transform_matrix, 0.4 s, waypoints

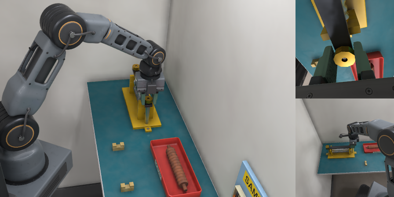R 445 -270 126, 0 0 -100, 49 -87 0, 30. Camera -534 -580 898, 76 24 -60, 35 -94 6
matrix: 0.872 0.490 -0.001 0.445 0.490 -0.872 -0.001 -0.270 -0.001 0.001 -1.000 0.126; gripper: 0.030

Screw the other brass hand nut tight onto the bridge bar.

matrix: 0.939 -0.343 -0.001 0.445 -0.343 -0.939 -0.001 -0.269 -0.001 0.001 -1.000 0.126; gripper: 0.042
